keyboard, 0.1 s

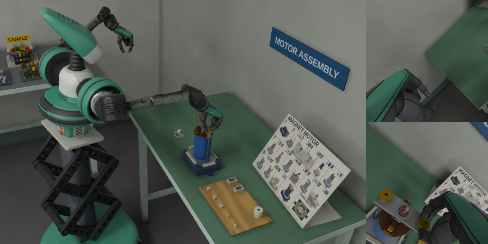R 148 927 1401, -1 100 0, 89 1 45, 17, tips 15 29 124, 25 61 126, 6 62 125, -10 40 62, -21 40 56. L -276 823 1970, -1 100 0, -97 -1 -26, 8, tips 15 -31 124, 15 -63 126, 7 -44 74, -10 -40 66, -22 -39 59. Base. Camera 1161, 2 54 84, 100 -3 0

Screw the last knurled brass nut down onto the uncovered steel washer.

R> a1 f1 e10 x15 ring 0 0 -2 little 0 0 -2 L> x1
